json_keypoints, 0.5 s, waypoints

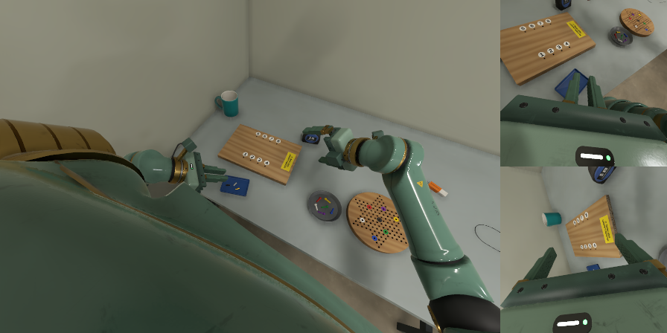R 503 76 175, 27 72 -64, 4 -67 -74, 110. L 268 263 132, 64 -47 -61, -59 -81 0, 15. Camera 108 41 599, 43 31 -85, 59 -81 0
{"right": {"points": [470.5, -10.6, 251.9, 500.2, 119.5, 223.2, 505.6, 32.2, 127.2]}, "left": {"points": [191.4, 319.9, 204.4, 257.8, 249.0, 131.7, 278.8, 277.7, 131.5]}}

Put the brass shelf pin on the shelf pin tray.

{"done": true}
